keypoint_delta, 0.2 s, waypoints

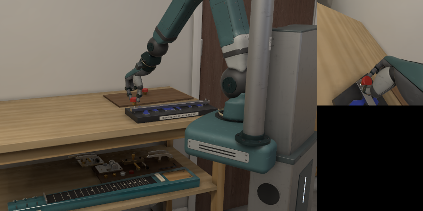R -92 371 1485, 0 100 0, -70 0 71, 15, tips 15 25 124, 15 66 125, 6 45 62. Base. Camera 454, 0 26 97, 100 -1 0

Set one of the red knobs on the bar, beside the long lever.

R499501501490500510511500488t501513497i502486496m500500500 B500500500
